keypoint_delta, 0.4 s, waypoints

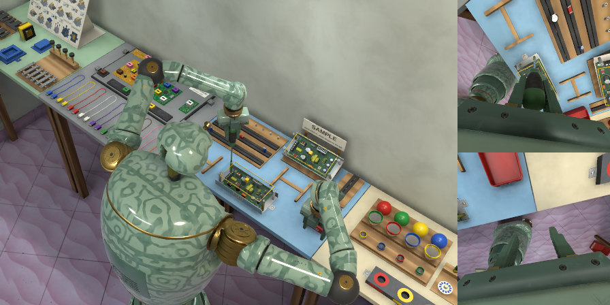R 322 1432 936, 0 100 1, 77 0 -64, 58. L 48 1382 1321, 0 100 -1, 99 0 15, 29. Base. Camera 1602, 2 75 67, 100 -2 0

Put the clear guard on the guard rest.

R500500500500500500500500500 L496491500488501478513501525 B500500500
